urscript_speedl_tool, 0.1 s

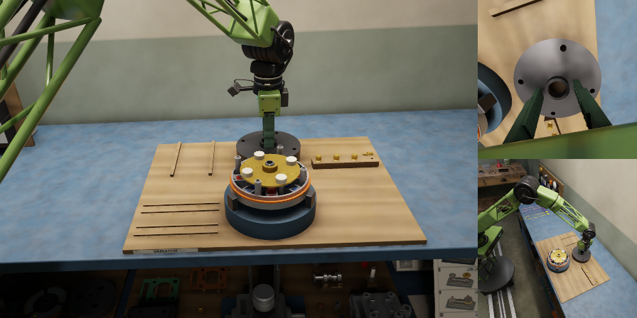R 52 479 884, 0 100 -1, 0 1 100, 53. Base. Camera 538, -2 51 86, 100 4 0

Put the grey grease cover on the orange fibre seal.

speedl(in_tool([-0.004, 0.005, 0.012, 0.00, 0.00, 0.00]), a=5)
rq_move(124)
set_base([0.000, 0.000, 0.00])
